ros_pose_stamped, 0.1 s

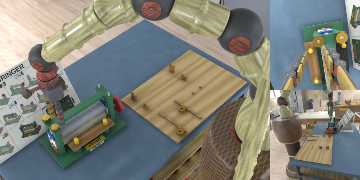R 597 392 1093, 1 0 -100, 98 -18 1, 36. Base. Camera -245 782 2110, 52 -47 -71, -70 -71 -4
pose: {position: {x: 0.5966, y: 0.3920, z: 1.0930}, orientation: {x: 0.767, y: 0.641, z: 0.004, w: 0.003}}
gripper: {position: 0.0355}
base: {forward: 0.0000, left: 0.0000, turn_left: 0.000}

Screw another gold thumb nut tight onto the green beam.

pose: {position: {x: 0.5642, y: 0.3429, z: 1.0796}, orientation: {x: 0.670, y: 0.742, z: 0.005, w: 0.003}}
